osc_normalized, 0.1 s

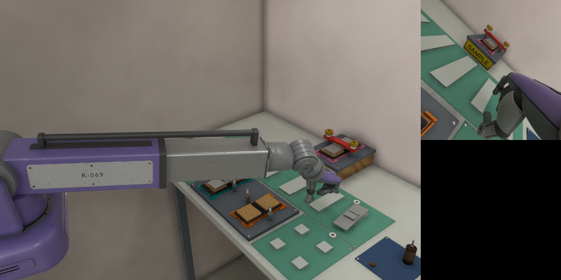R 831 -64 51, -1 0 -100, 94 33 -1, 21, tips 17 20 106, 17 76 105, 6 36 86, -9 32 78, -18 32 70. Base. Camera 287 -789 766, 26 83 -50, 94 -34 -7

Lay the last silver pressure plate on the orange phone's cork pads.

[0.097, -0.106, -0.011, 0.007, 0.007, 0.013, 0.55, 0.000, 0.000, 0.000, 0.000, 0.000, 0.000, 0.000, 0.000, 0.000, 0.000, 0.000, 0.000, 0.000, 0.000, 0.000, 0.000, 0.000, 0.000]
